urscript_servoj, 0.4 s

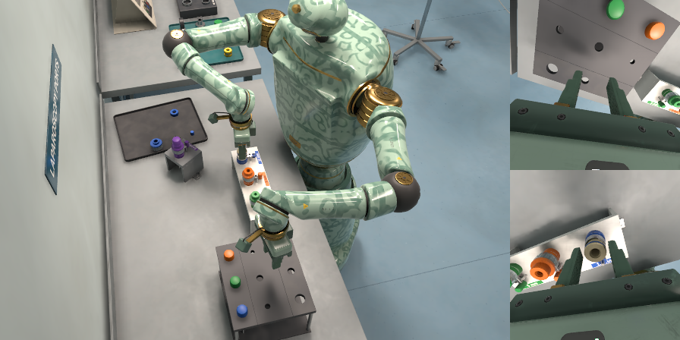R joints 103 21 -101 124 -121 96 -75, 345 -44 139, 0 0 -100, -51 -86 0, 41. L joints 110 56 -95 86 134 -116 -124, 538 362 231, 0 0 -100, -23 -97 0, 40. Torso joints 284. Base. Camera 920 810 1254, -38 -52 -76, -80 59 0
servoj([1.8045, 0.3642, -1.7585, 2.1655, -2.1166, 1.6811, -1.3166]) # right
rq_move(160) # right
servoj([1.9176, 0.9716, -1.6544, 1.5093, 2.3380, -2.0200, -2.1644]) # left
rq_move(163) # left
set_torso([0.284])
set_base([0.000, 0.000, 0.0000])

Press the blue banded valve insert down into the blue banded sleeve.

servoj([1.8269, 0.3657, -1.7378, 2.1721, -2.0911, 1.6969, -1.3221]) # right
